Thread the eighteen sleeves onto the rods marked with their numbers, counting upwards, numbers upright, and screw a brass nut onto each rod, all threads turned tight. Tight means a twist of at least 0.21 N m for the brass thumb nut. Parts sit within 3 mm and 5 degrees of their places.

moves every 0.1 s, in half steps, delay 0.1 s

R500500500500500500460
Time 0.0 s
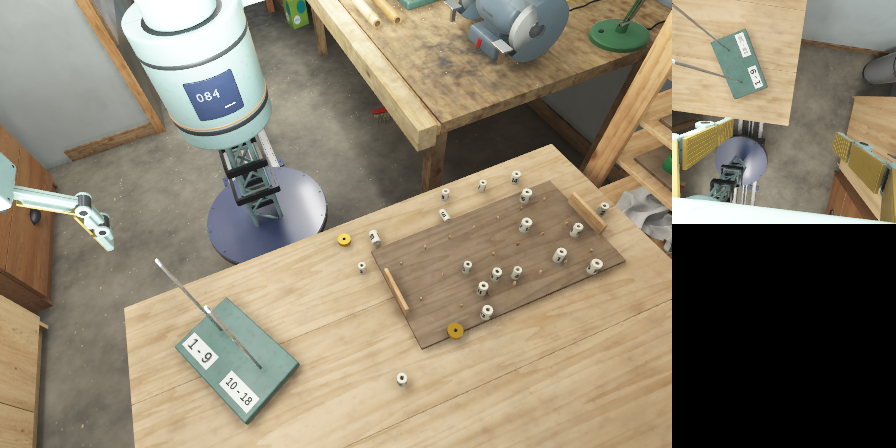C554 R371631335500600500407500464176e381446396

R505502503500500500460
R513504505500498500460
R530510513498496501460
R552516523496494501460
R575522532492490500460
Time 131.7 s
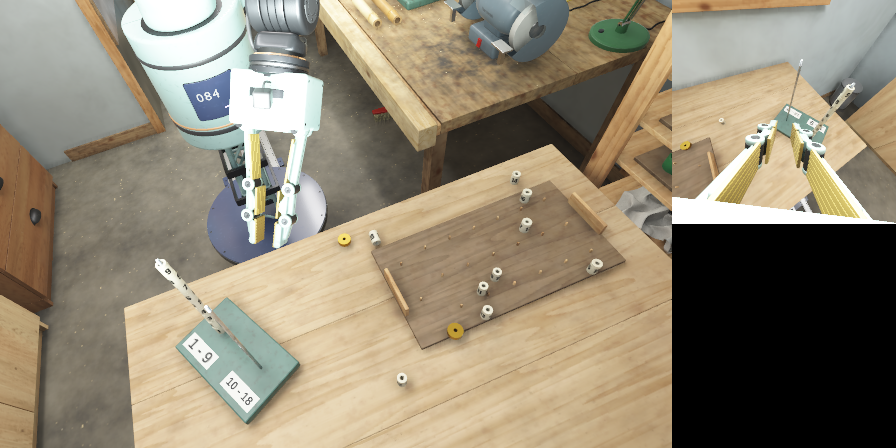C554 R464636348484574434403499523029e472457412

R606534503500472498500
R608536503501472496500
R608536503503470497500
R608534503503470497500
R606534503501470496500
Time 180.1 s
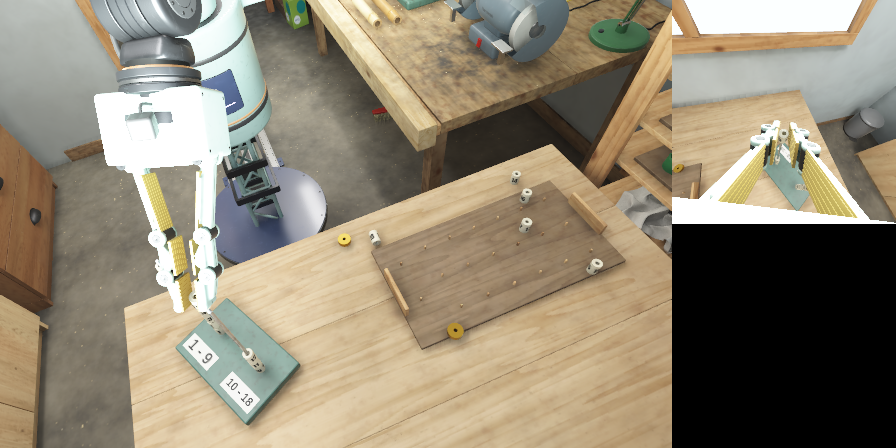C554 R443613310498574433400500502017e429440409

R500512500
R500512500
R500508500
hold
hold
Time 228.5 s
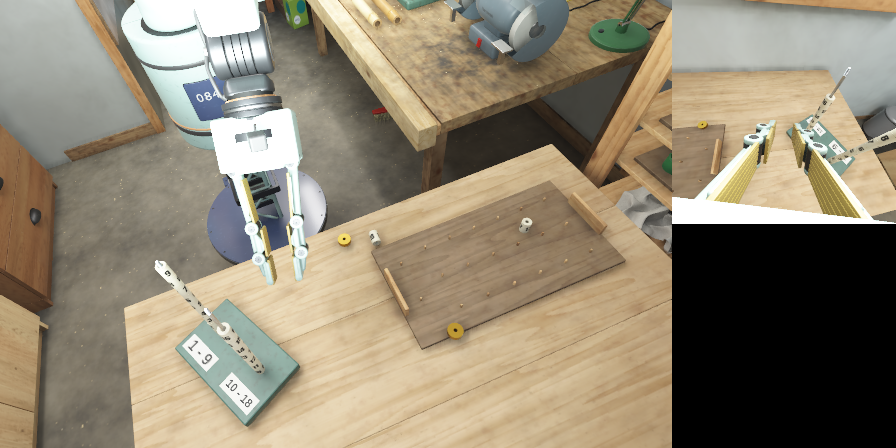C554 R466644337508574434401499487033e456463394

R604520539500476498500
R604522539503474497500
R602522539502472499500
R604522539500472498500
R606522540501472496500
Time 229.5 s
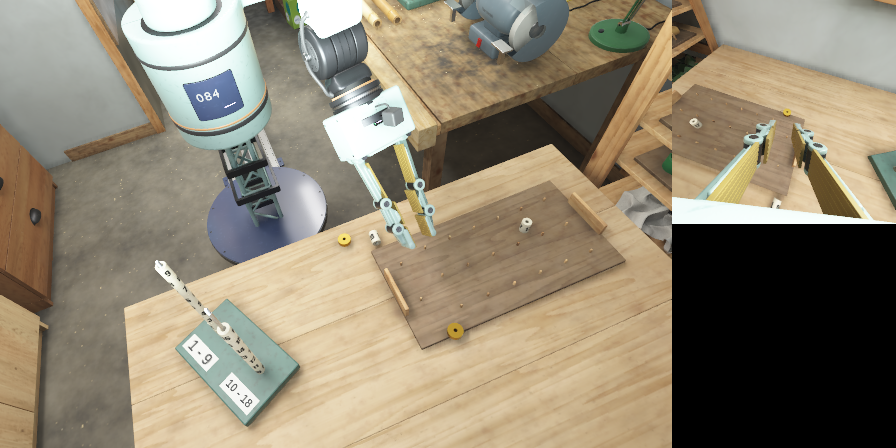C554 R522656358536575444417498444033e488474407

R604520539503472497500
R604522539502472499500
R602520537501474496500
R602520539503476497500
R602522539502476499500
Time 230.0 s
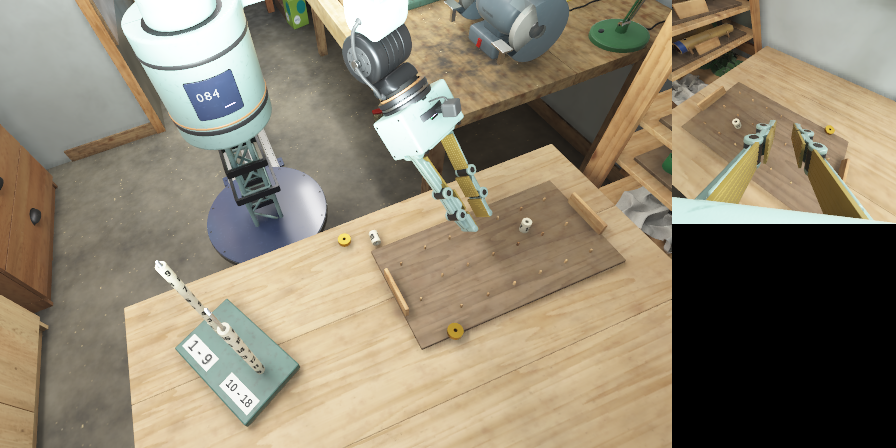C554 R553662370549575455433499426033e502481415

R602522539500478498500
R602526539501480496500
R591536534503484497500
R578542527501486496500
R553544519500490498500
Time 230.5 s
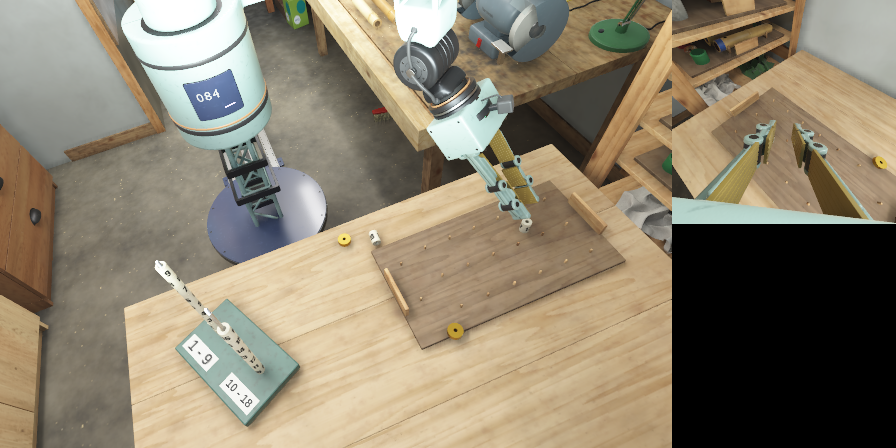C554 R576670379555575462444499417033e512488421

R529538509
R510522502
R504510499
hold
hold
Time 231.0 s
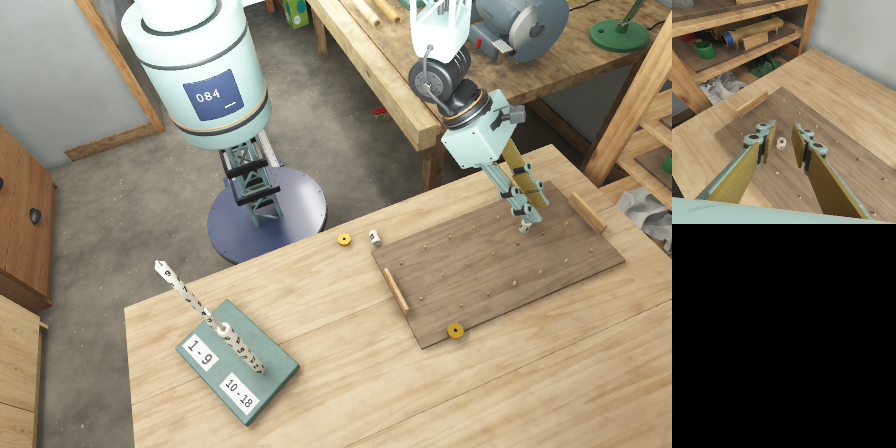C554 R582677381556575464447500415033e518497421

hold
hold
hold
R500508500
R500516500
R500532500
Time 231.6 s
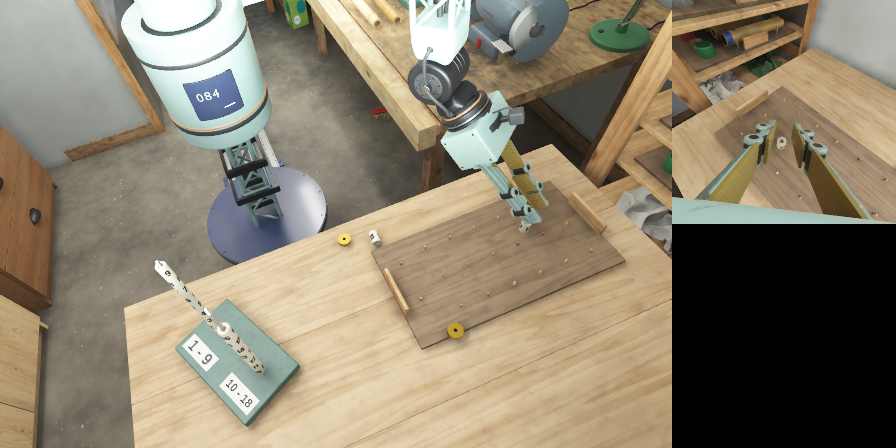C554 R582678381556575464447500415033e519498420

R500544500
R500544500
R498534501
R498516500
R500508500
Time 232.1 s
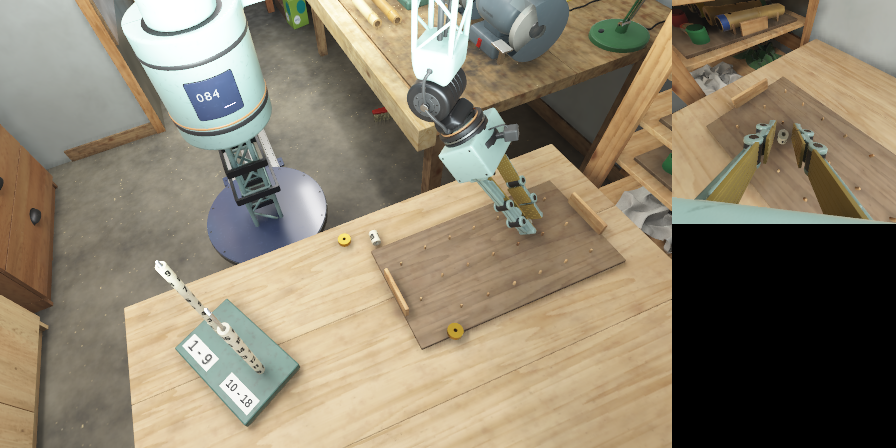C554 R581688381556574464447500415033e522507418

hold
hold
hold
R500500500500500500467
hold
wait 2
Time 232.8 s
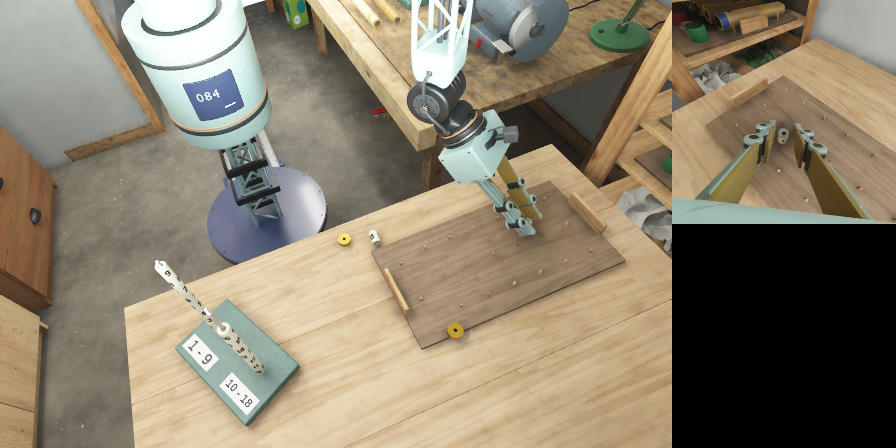C554 R581688381556575464447500415022e522508418

hold
hold
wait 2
R500492500
R500478500
R498454500
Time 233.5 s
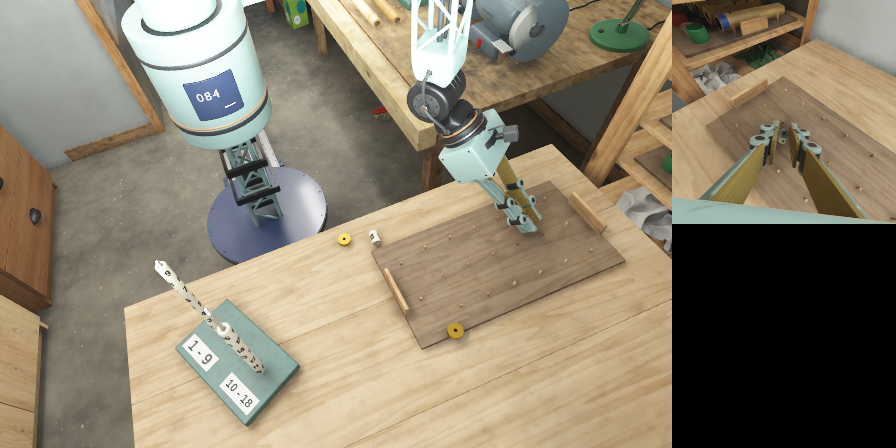C554 R581687381557574464447500415019e522507418

R495436497
R478422489502504500500
R460420478502510500500
R439432469500512500500
R423448461500514500500
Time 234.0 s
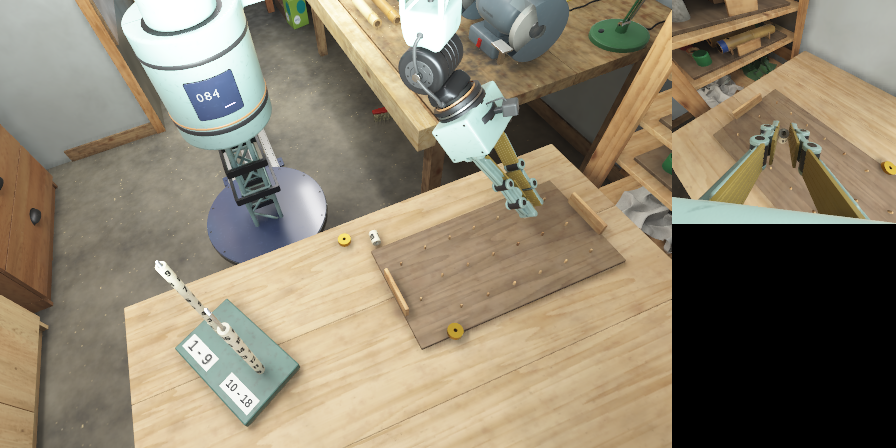C554 R573666377555574462442500418019e511487420

R414458455500516500500
R413458453500518502500
R413458453500520502500
R412458454500522502500
R412458454498522501500
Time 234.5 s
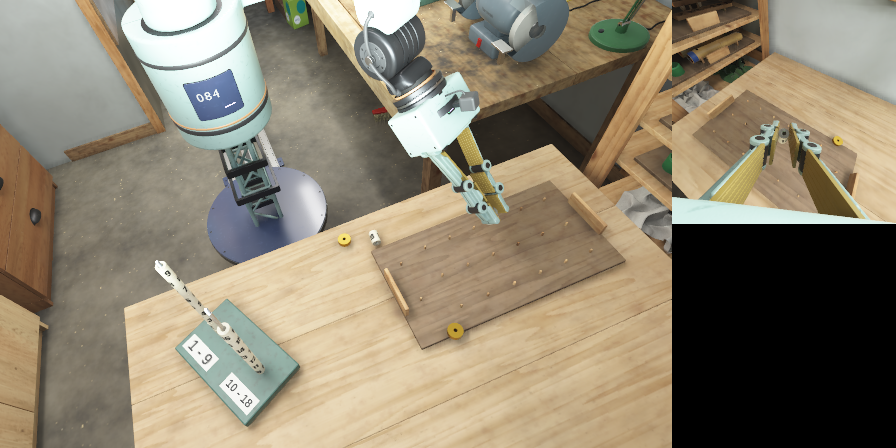C554 R552656366549574455431501427019e499477415

R410460454499524504500
R413460453499526504500
R410458454499526504500
R412458454497526503500
R410458454498526501500
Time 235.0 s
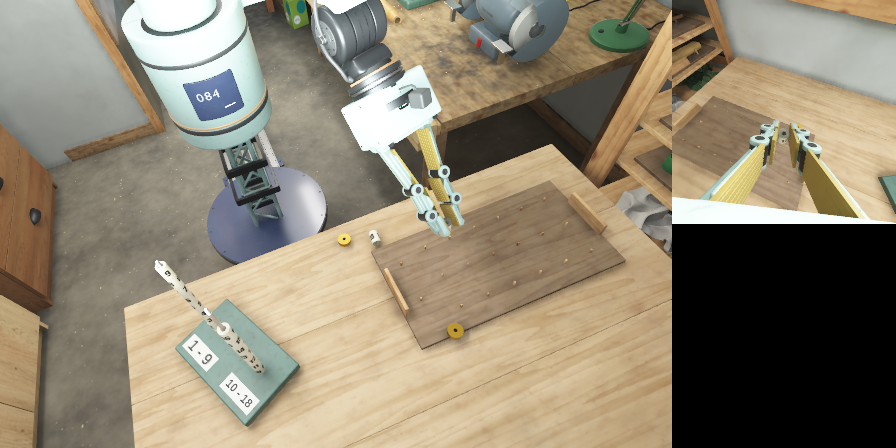C554 R528644354539575446418501443019e484466412

R413460452500526502500
R411458452500526502500
R410458454499526504500
R412458454497526503500
R412458454499526504500
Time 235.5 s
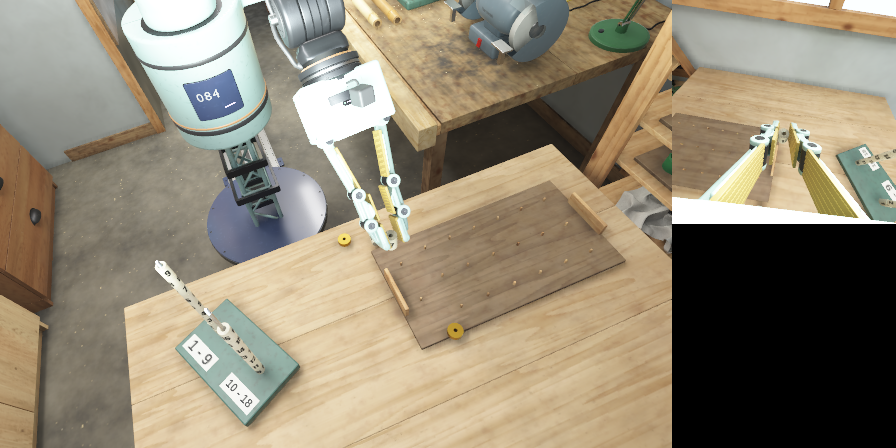C554 R502632340525575438407501464019e465453412

R410458454499526504500
R410458454500524502500
R412458454498524501500
R412458454497524503500
R410458454499522504500
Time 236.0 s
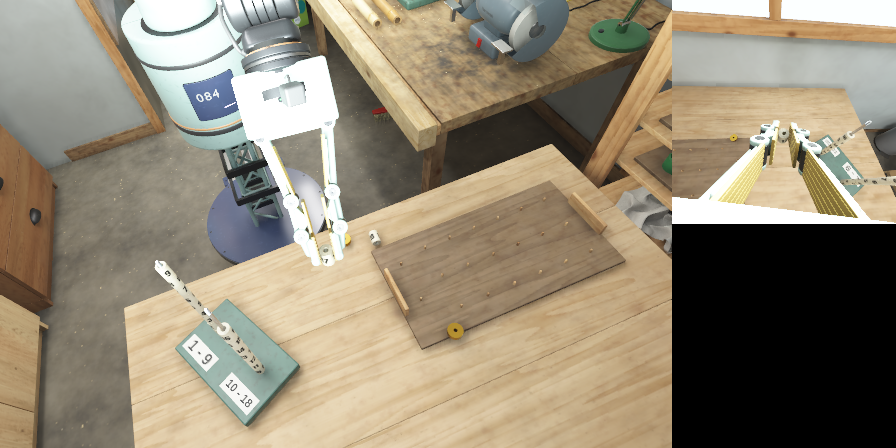C554 R479620328512575435401501483019e449444413

R411460452500520502500
R409462452500518502500
R410466454498516501500
R412470454498516501500
R419478458498512501500
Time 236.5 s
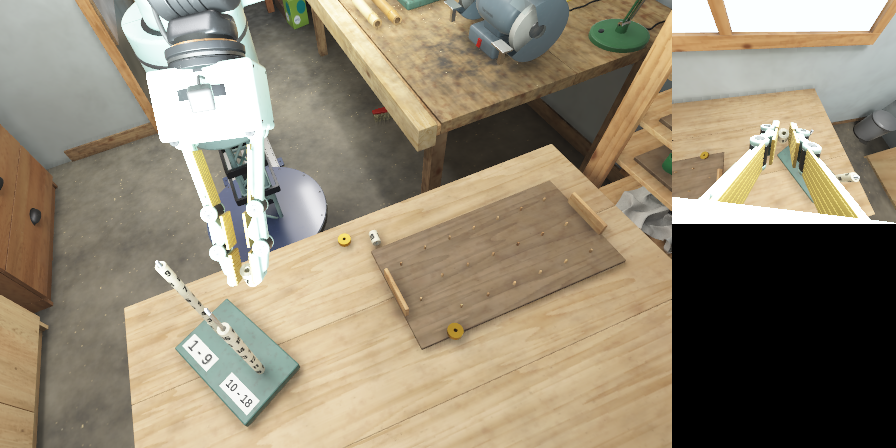C554 R454610316502575434400501498019e433438414

R430488465499508504500
R450504476
R473516485
R491516494
R499508498
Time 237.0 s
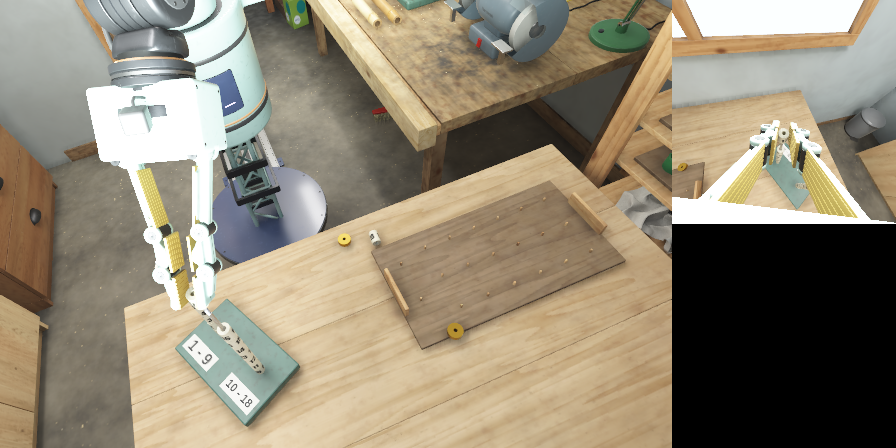C554 R443611310499575434400500501019e427439411

hold
hold
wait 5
R500502500
R500508500
R498512500
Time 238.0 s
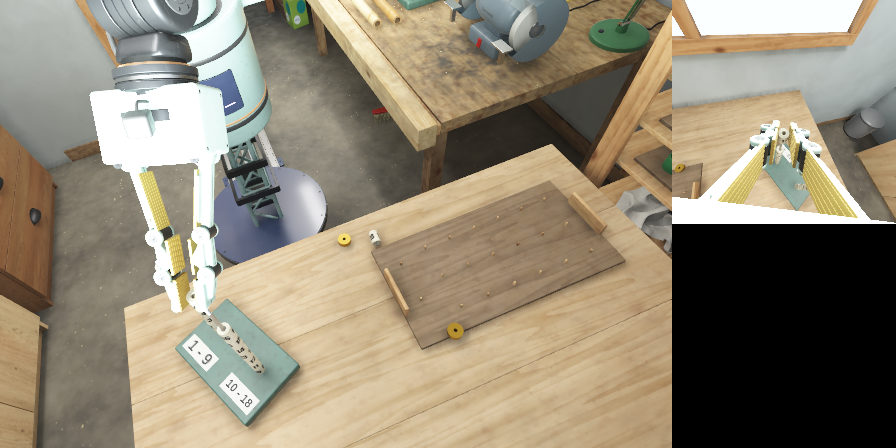C554 R443611310499575433400500501019e428439410

R498512500
R500510500
R500510500
R500512500
R500512500
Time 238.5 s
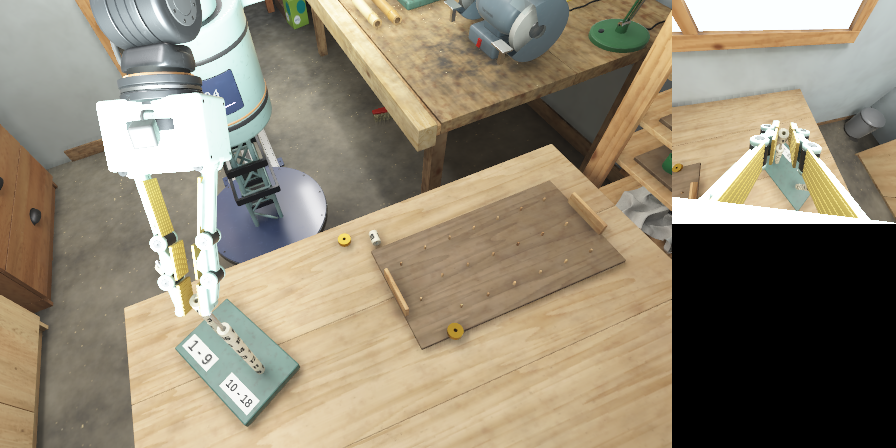C554 R443615310499575433400500502019e429442407

R500508500
hold
R500500500
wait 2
R500506500
R500516500
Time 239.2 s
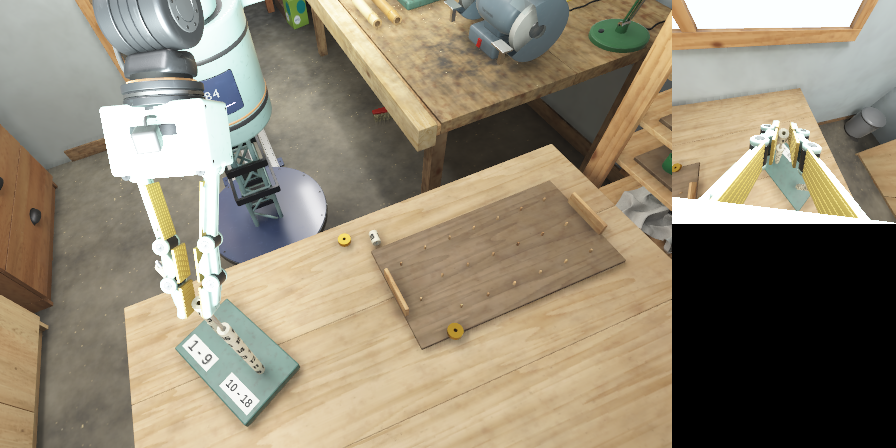C554 R443616310499575433400500501019e429443406

R500532500
R500546500
R500554500
R500552500
R500540500
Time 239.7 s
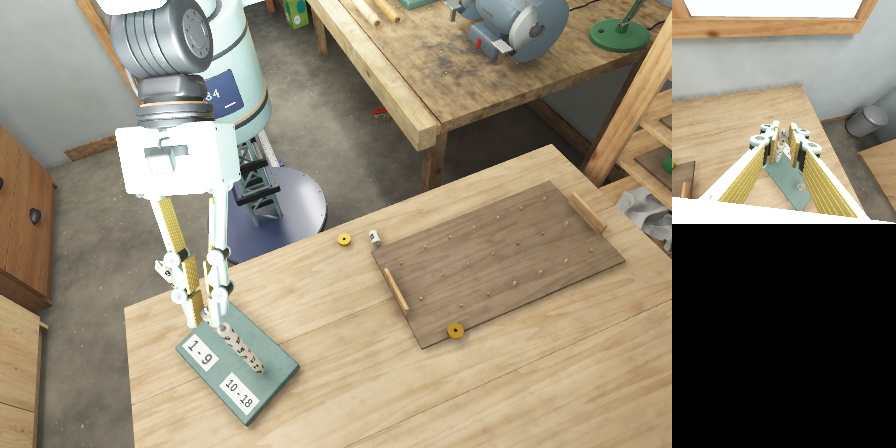C554 R443627310498575434400500502019e433451396

R500526500
R500514500
R500506500
hold
hold
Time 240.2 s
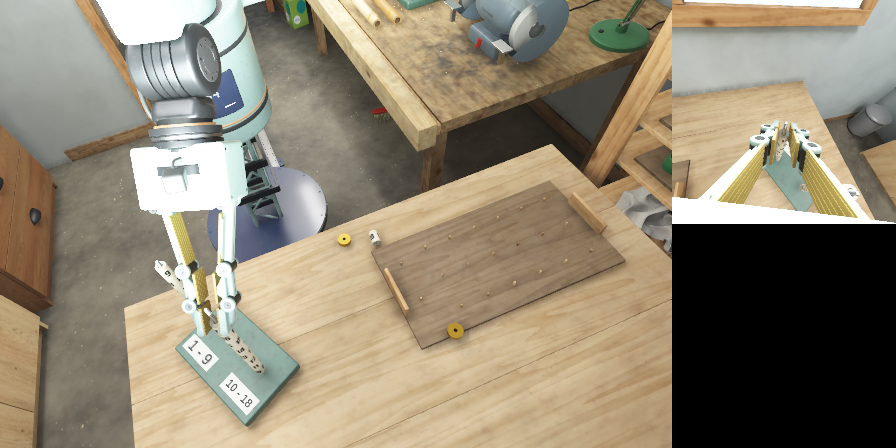C554 R443632310499574433400500501019e434454393

R500500500500500500514
hold
hold
hold
hold
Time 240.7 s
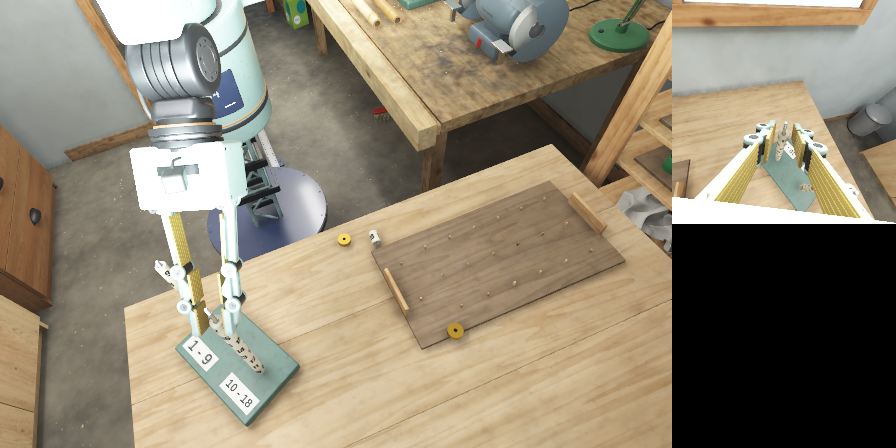C554 R443632310499575433400500501033e434454393

hold
R500500508
R501500521
R502500546
R504504569502498500500
R517512584510488500500
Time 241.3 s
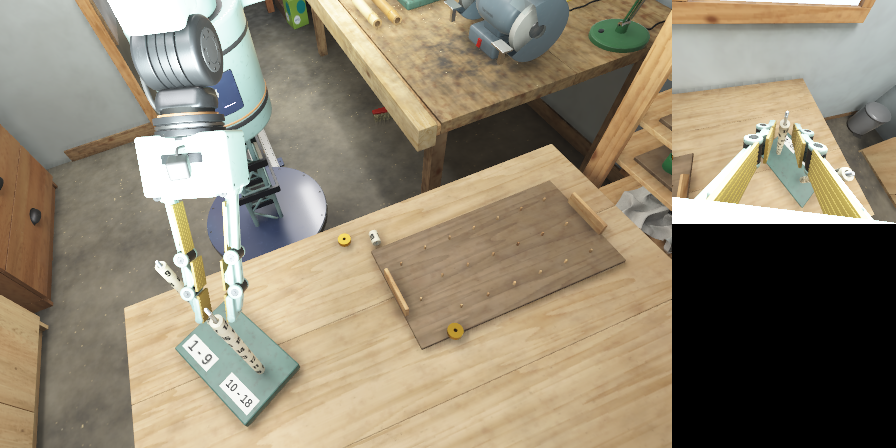C554 R443632317499575433400500501033e435453394

R531522587520476501500
R542530576528462503500
R549534563534452506500
R548534550535448510500
R543530545534444514500
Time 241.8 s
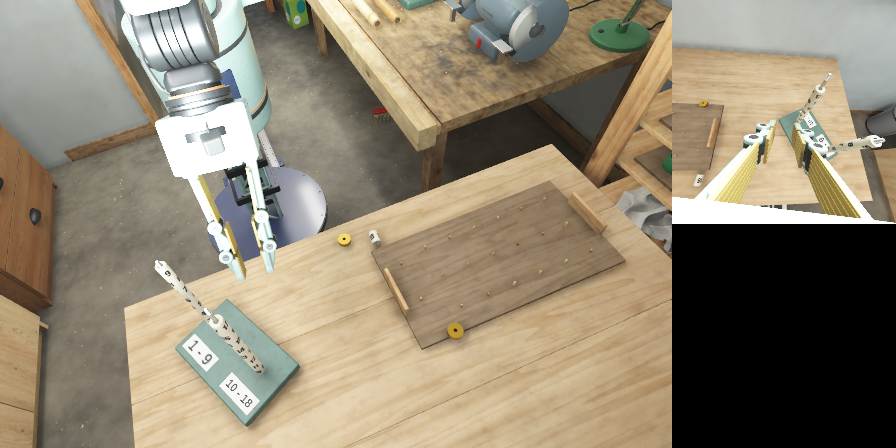C554 R454640338513588454406497467033e435450398

R536526537530444520500
R529524532527448525500
R527520527521456524500
R522516522516464518500
R518514519514468518500
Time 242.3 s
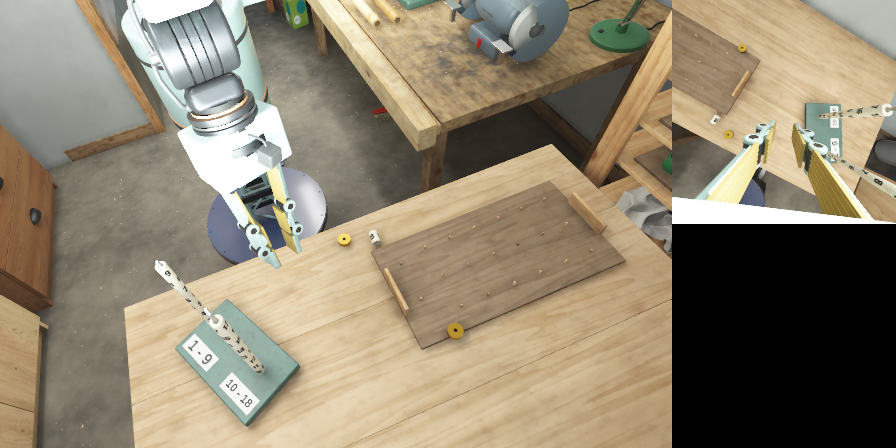C554 R462645346510597478428491431033e438450399

R525518524516462520500
R528518527517452525500
R527518527513448530500
R526518527509448533500
R525518524502446533500
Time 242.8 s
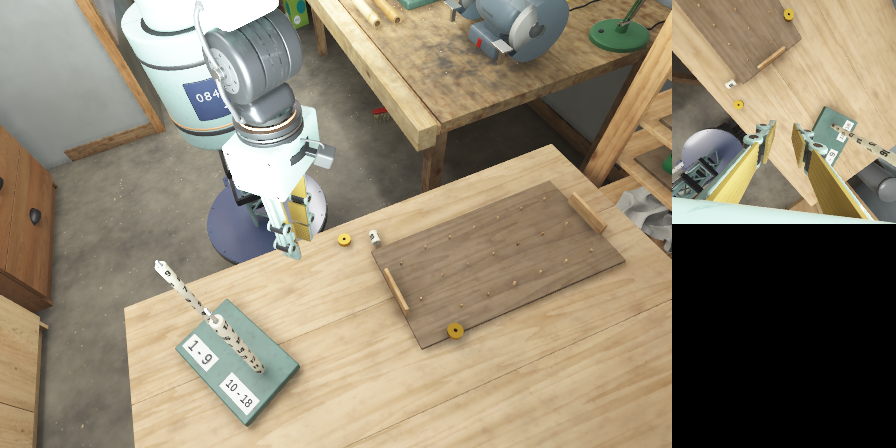C554 R468650353490599492470489405033e454457399

R524518522500446533500
R524516522498448534500
R524514522496448534500
R524514522494448534500
R524516522492448535500
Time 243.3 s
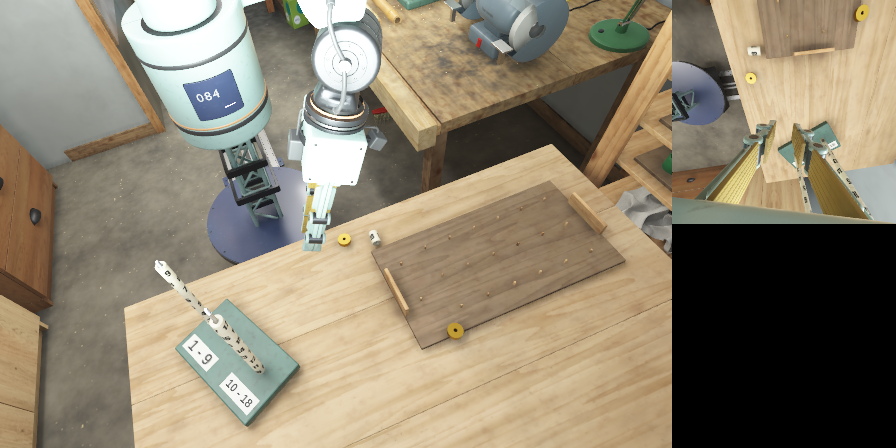C554 R474654359470594482518487402033e471463404

R525518523490446535500
R524516522490446533500
R521514524488446532500
R523516524489446530500
R527518527489444528500
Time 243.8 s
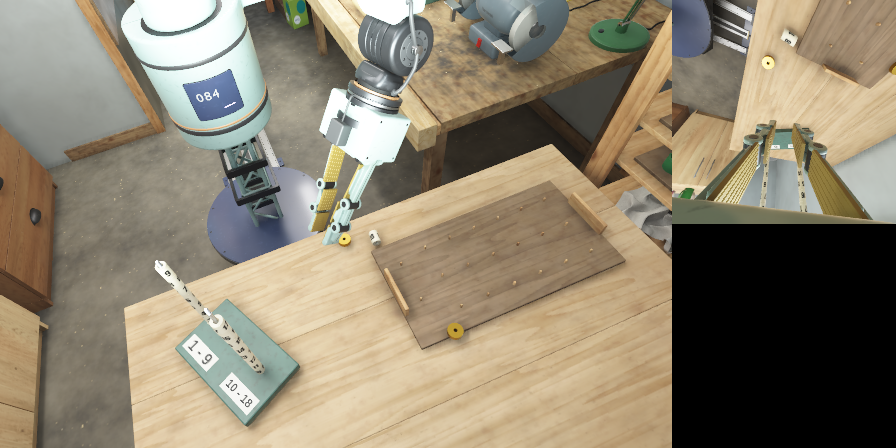C554 R480658364459580456565493425033e494473414

R525518526490444526500
R527518527490442524500
R528520527491440520500
R530524530494440515500
R533528533498442510500
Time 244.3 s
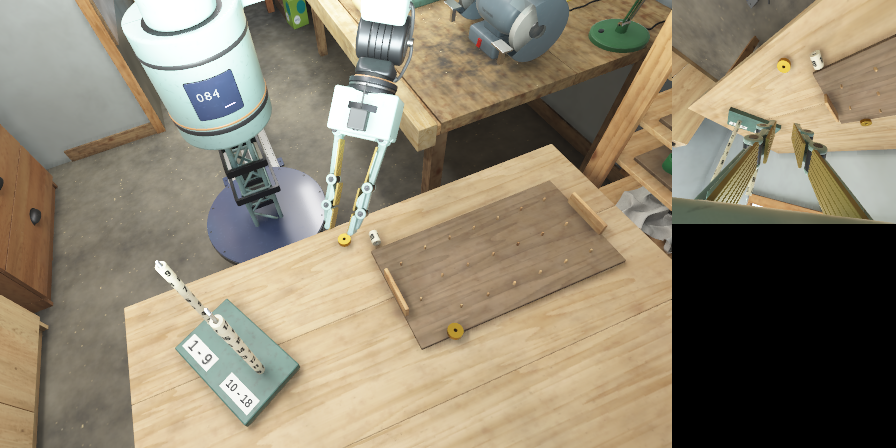C554 R488663372477567429597508475033e516489426

R535532535501444504500
R536538537504446499500
R534544537508454494500
R533550535511462488500
R527548527509474490500
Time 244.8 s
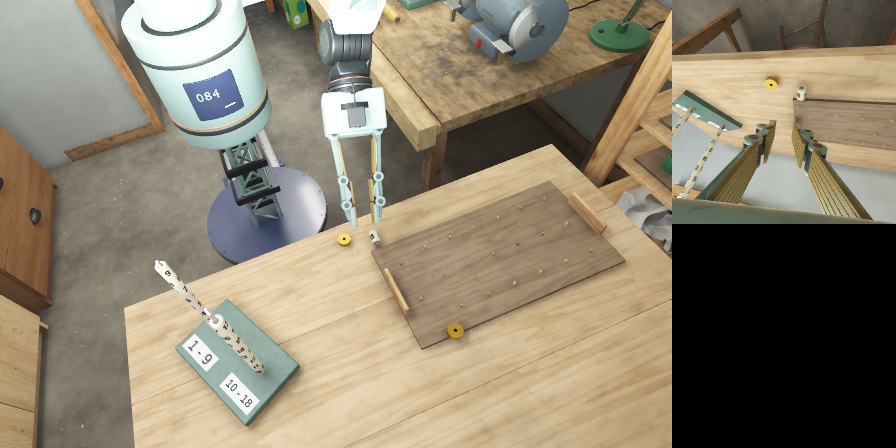C554 R498674382510569429598507520033e523503423

R515544516506488493500
R506530508
R500514500
R498504500
hold
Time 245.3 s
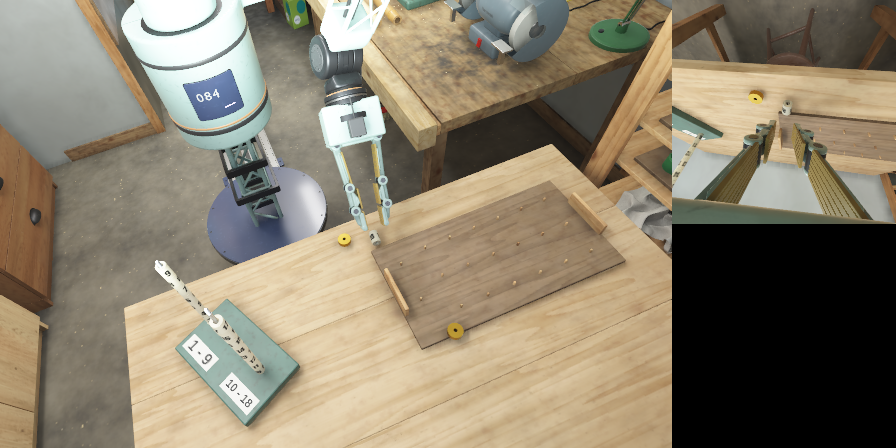C554 R501681384515570431597503525033e525511420

hold
hold
hold
R500508500
R500516500
R500532500500498500500
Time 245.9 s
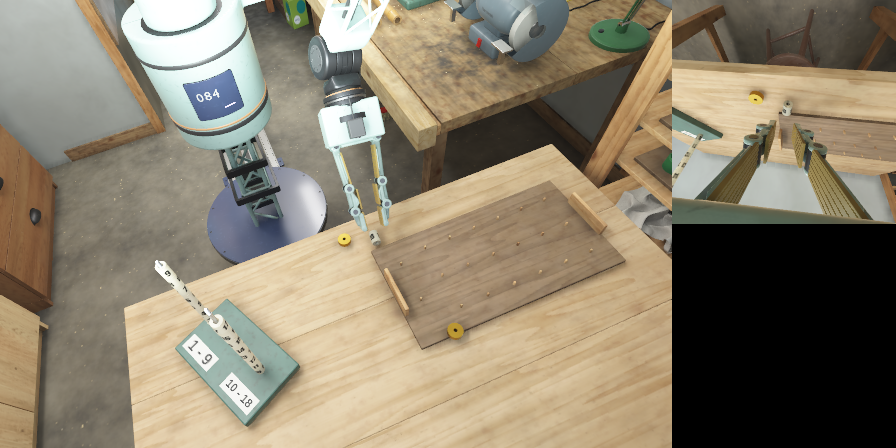C554 R500681384515571431597503525033e525512419

R500542500
R500542500
R500534502
R500520502
R502508500
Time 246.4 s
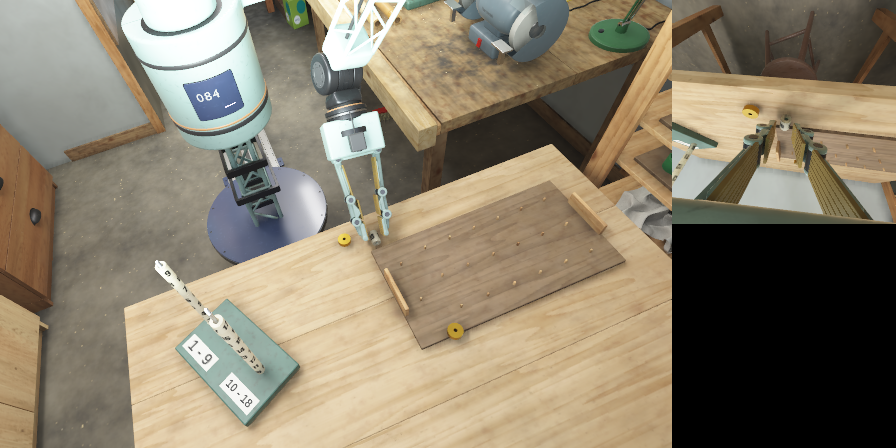C554 R500691384516571431597503526033e529525417

hold
R500500500
hold
hold
R500500500500500500467
hold
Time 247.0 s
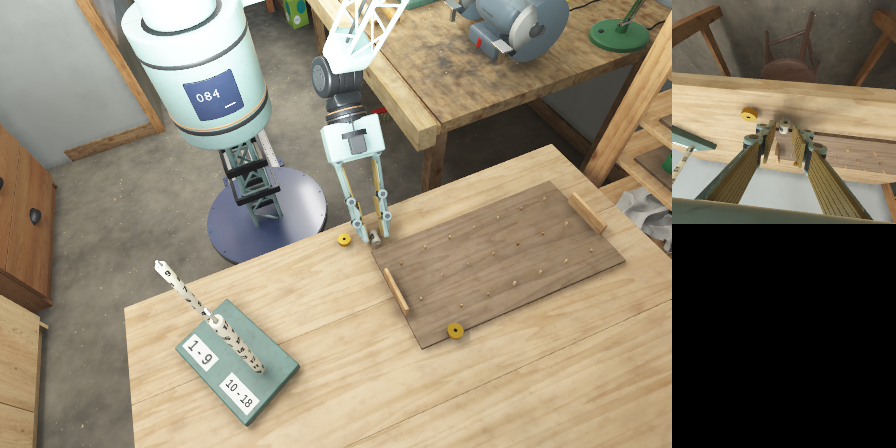C554 R500692384516571431597503526033e529525417

hold
hold
hold
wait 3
R500492500
R500478500
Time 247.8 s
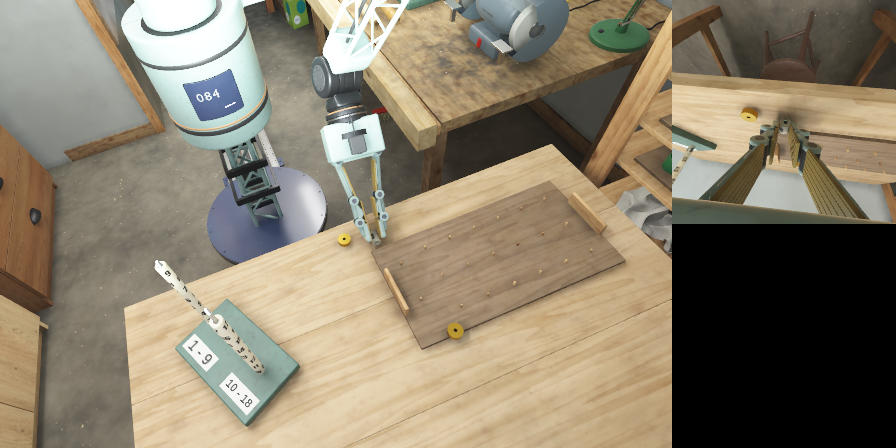C554 R500691384516571431597503526019e529524417

R498452500
R497430495498504501500
R487418485492518506500
R478418472487534509500
R470426464487548509500
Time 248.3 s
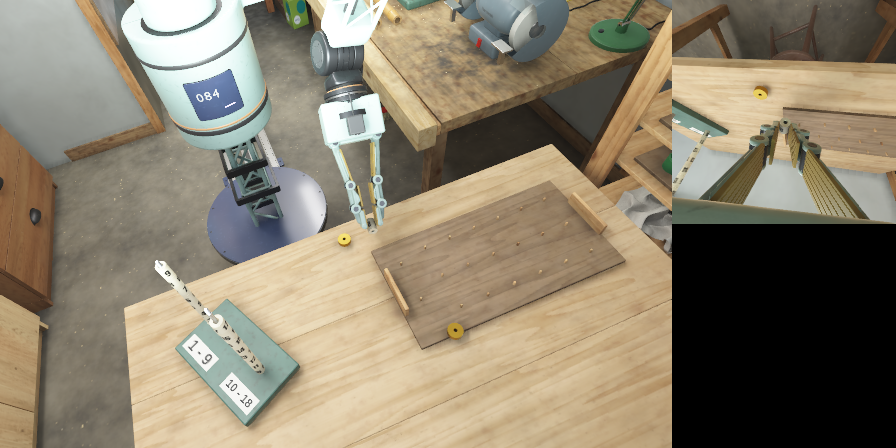C554 R498673381507568427599506515019e523503424

R464438461491556504500
R464450461494562499500
R466456461498564491500
R469462466504564484500
R472466469507562481500
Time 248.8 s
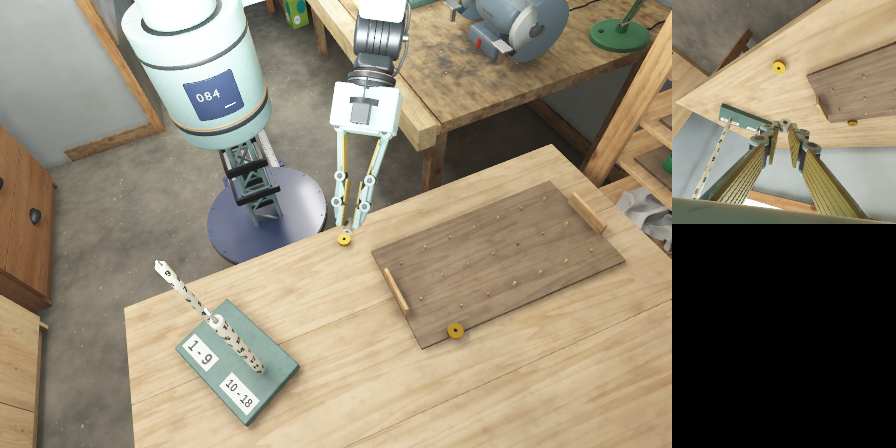C554 R488660370471567432592501461019e513485427

R476470470510558476500
R478470470509558471500
R476472472509556469500
R479472475512554468500
R479472475510554465500
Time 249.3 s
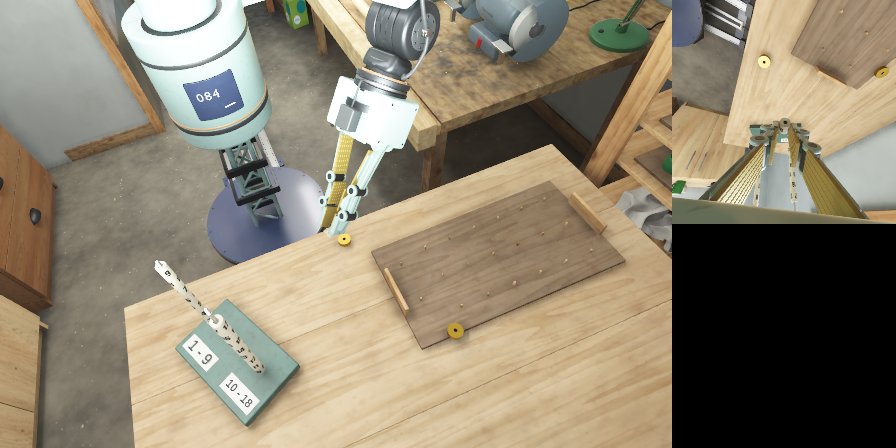C554 R482652363460581458558486419019e493469418

R477472474511554463500
R478474472509552463500
R477474474509552463500
R479474475505552462500
R478474472503552460500
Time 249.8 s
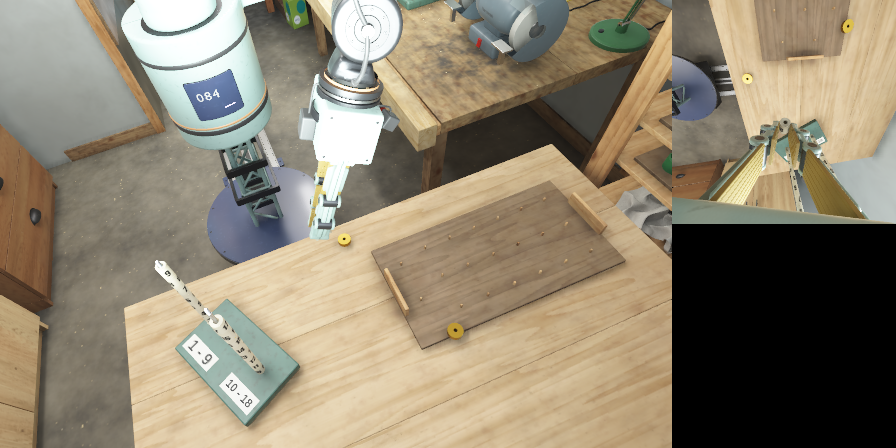C554 R477645357472594479512481402019e473458411

R476472472503550462500
R476470472501552461500
R476470472497552462500
R474470471492552463500
R472468469488550464500
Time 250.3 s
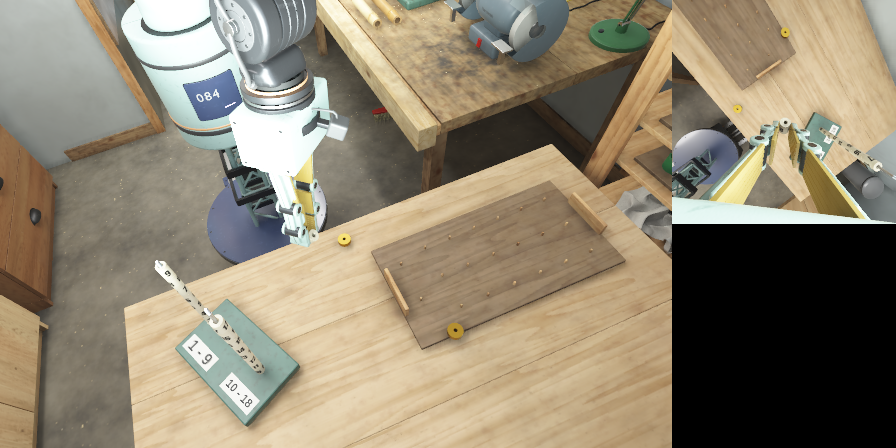C554 R471636348500599484453486413019e445447407

R473466467484550465500
R471466466479550466500
R471466466477550468500
R468462462477550468500
R463458456476550470500
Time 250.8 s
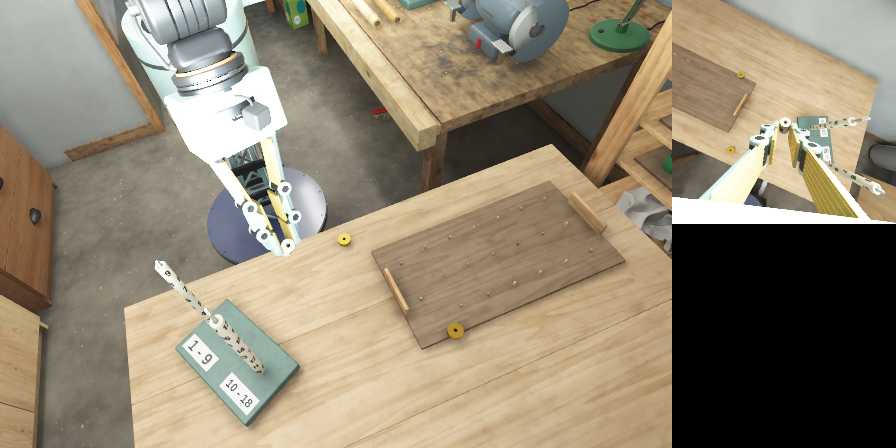C554 R463626338518590461416494447019e432440411

R462458452475548477500
R459456449475548486500
R454456444473548494500
R451456439472548497500
R448468440475540500500
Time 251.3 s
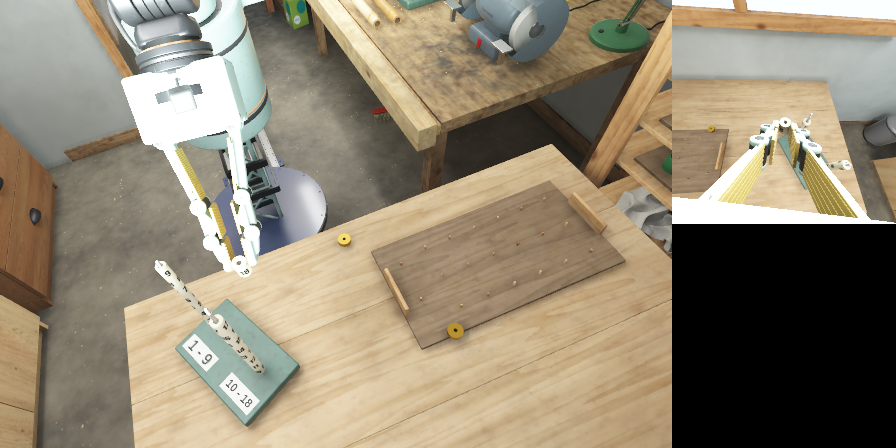C554 R451614324509577436401502488019e429438413

R451480445481528504500
R467500459489516504500
R483514475
R494516490
R500512498
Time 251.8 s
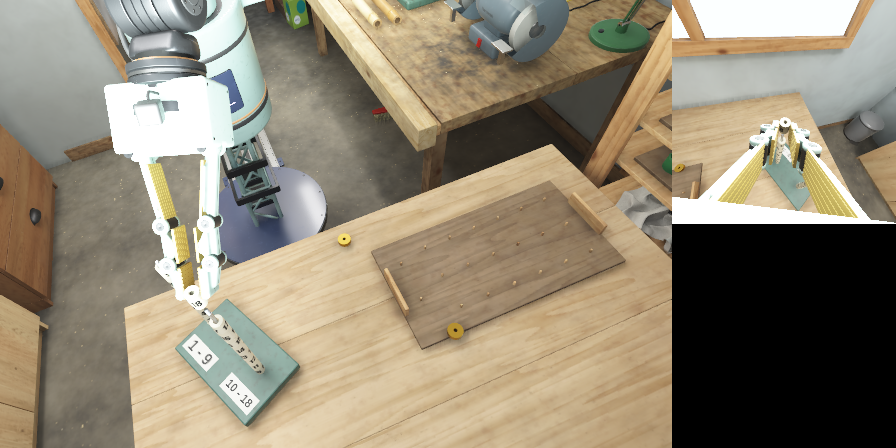C554 R443613314499571429400500502019e431441408

hold
hold
hold
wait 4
R500502500
R500508500
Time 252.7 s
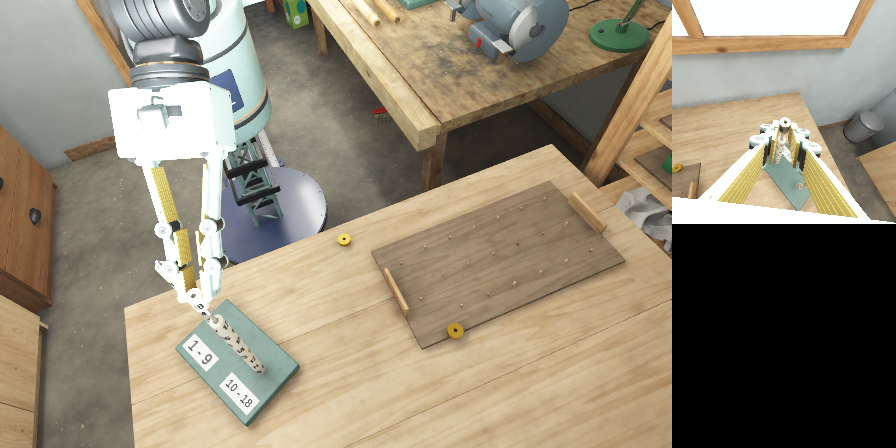C554 R443614314499571429400500502019e431442408

R500510500
R500512500
R500512500
R500512500
R500512500
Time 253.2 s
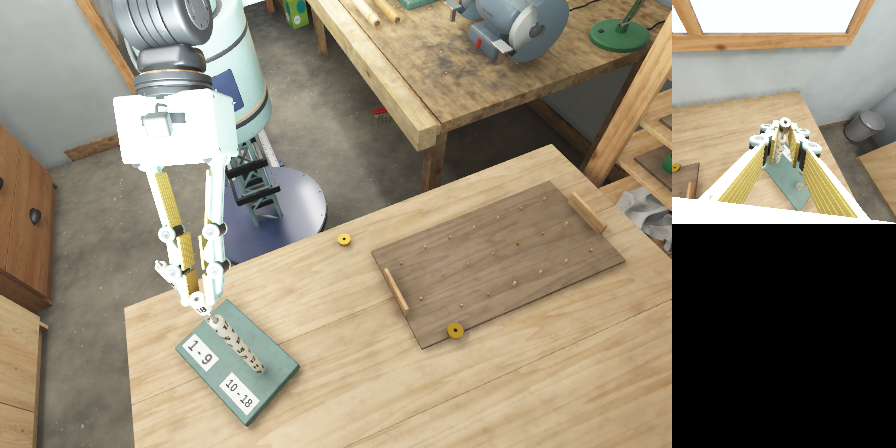C554 R443617314499571429400500502019e432444405

R500510500
R500510500
hold
hold
R500506500
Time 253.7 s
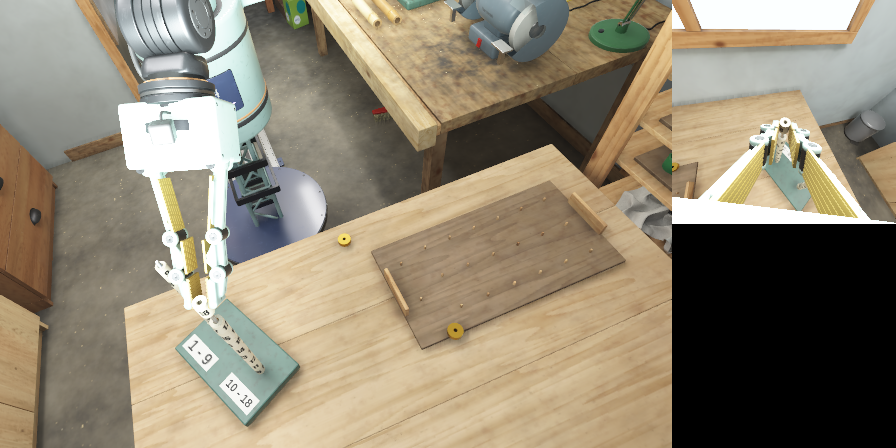C554 R443619314499571429400500502019e433445403

R500514500
R500526500
R500532500
R500532500
R500524500
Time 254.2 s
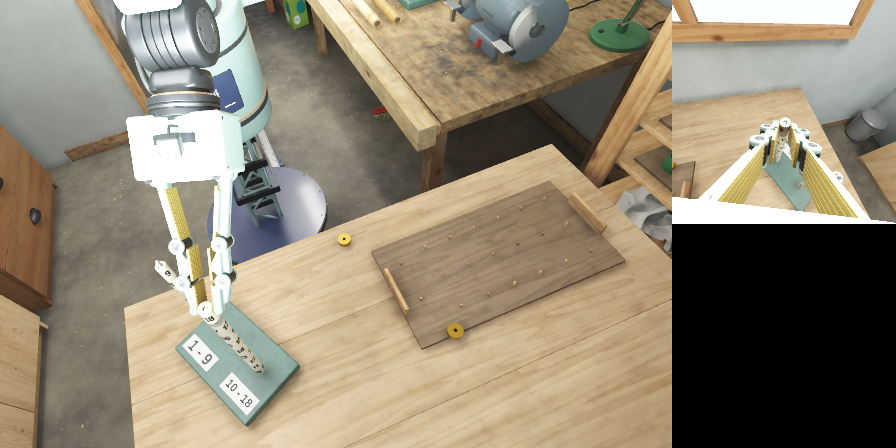C554 R443626314499571429400500502019e435450398

R500512500
R500506500
hold
R500500500
hold
hold
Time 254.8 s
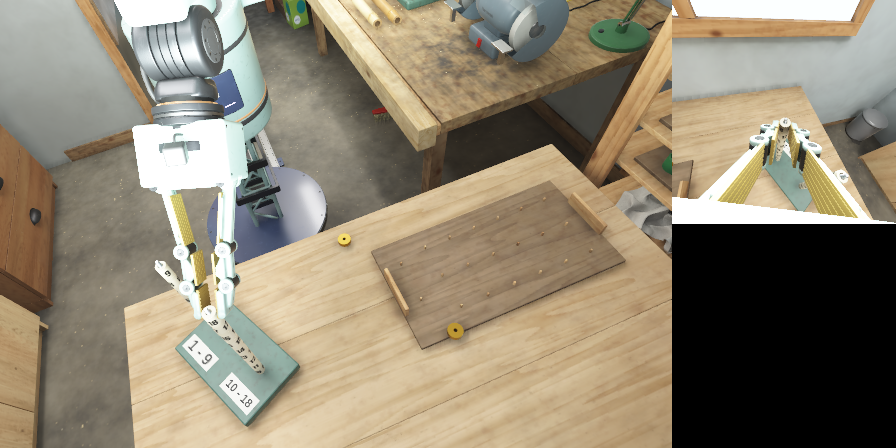C554 R443627314499571429400500502019e436452396

R500500500500500500514
hold
hold
hold
hold
hold
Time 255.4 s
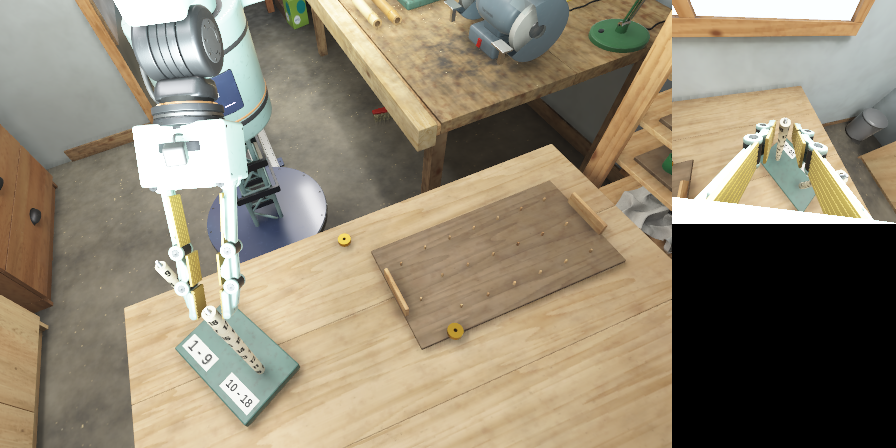C554 R443627314499571429400500502033e436452396

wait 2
R500500508
R499500520
R501500539500498500500
R505502557500496500512
R523512559500490500500
R541526553500484500500
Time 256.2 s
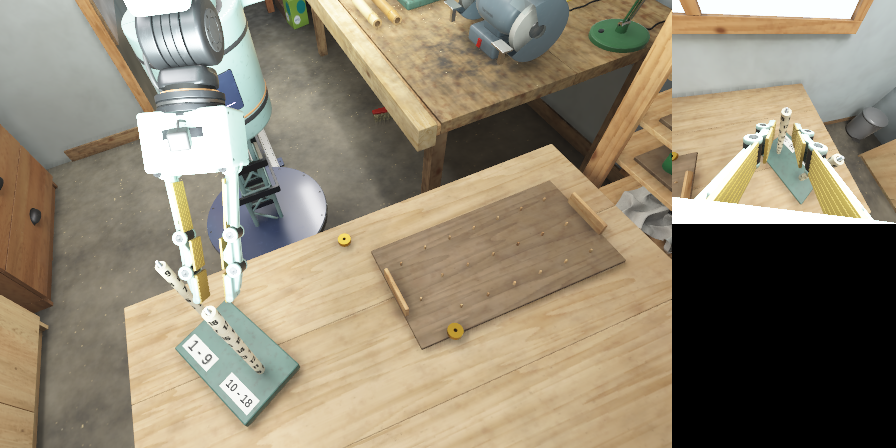C554 R443627322500571429400500500033e437451398

R555544544502480500500
R564554542504476501500
R563560548512474501500
R555558556520472503500
R545552560528474505500
